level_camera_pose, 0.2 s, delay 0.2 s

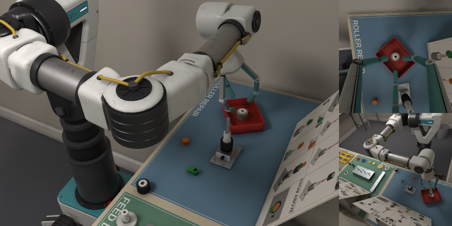R 161 618 812, 26 95 16, 41 4 -91, 49, tips 0 -31 199, 26 15 199, -27 16 199. Camera 1476, -4 62 78, 100 7 0
R540654453526595516541504409049t500500500i500500500m500500500

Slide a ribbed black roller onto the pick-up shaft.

R527651441523597509509507401049
